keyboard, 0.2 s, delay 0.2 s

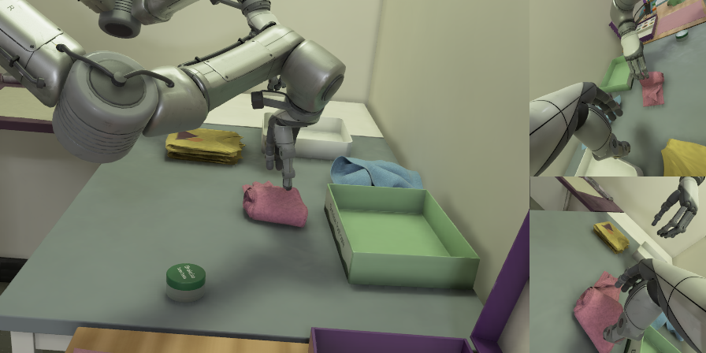R 58 380 1006, 2 100 2, -18 -2 98, 74, tips 11 6 134, 25 96 135, 7 96 135, -11 97 131. L 22 274 1277, 0 100 0, -65 0 76, 48, tips 13 -18 134, 25 -82 136, 7 -83 135, -11 -83 131. Base. Camera 467, 3 36 93, 100 -8 0

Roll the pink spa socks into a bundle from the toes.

R> d4 f3 s11 i8 e2 j1 L> x1
